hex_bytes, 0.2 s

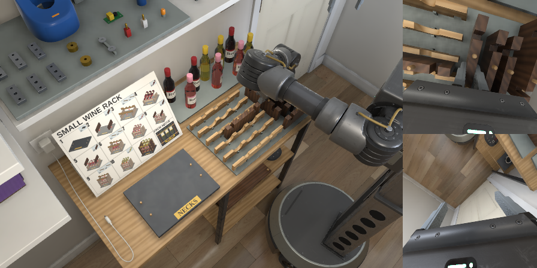R 594 926 1219, 0 100 0, -99 0 -15, 110. L 262 1150 914, -17 97 20, 75 0 66, 18. Base. Camera 1216, 0 84 54, 100 0 0

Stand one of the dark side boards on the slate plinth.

80080080080080080000083680073D800800800FFF800800800
